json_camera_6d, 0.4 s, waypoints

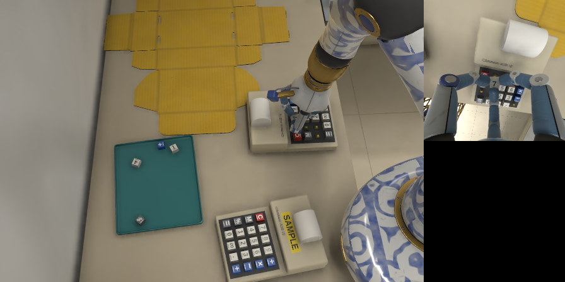R 197 -52 1034, -14 48 87, 27 -82 50, 16, tips 0 -17 133, 15 8 133, -13 7 133. Base. Camera 974, -4 -47 -88
{"arm": {"position": [0.197, -0.052, 1.034], "rotation": [-0.954, -0.300, 0.014, 0.266, -0.823, 0.502], "gripper": 0.016, "thumb": [0.000, -0.017, 0.133], "index": [0.015, 0.008, 0.133], "middle": [-0.013, 0.007, 0.133]}, "base": [0.000, 0.000, 0.000]}

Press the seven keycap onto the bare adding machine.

{"arm": {"position": [0.207, -0.039, 1.065], "rotation": [-0.875, -0.475, 0.096, 0.457, -0.742, 0.490], "gripper": 0.001, "thumb": [0.000, -0.013, 0.130], "index": [0.009, 0.005, 0.129], "middle": [-0.008, 0.004, 0.130]}, "base": [0.000, 0.000, 0.000]}
